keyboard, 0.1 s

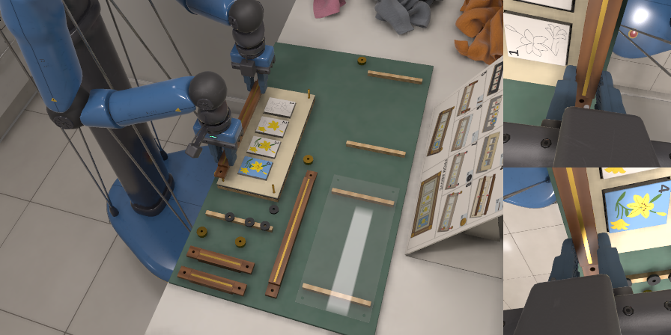R -174 993 728, 0 100 0, 94 0 -33, 24. L -99 994 944, 0 100 0, -95 0 33, 24. Base. Camera 1074, -9 82 57, 99 11 0

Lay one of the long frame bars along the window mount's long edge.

R> f4 x24 L> f5 x24
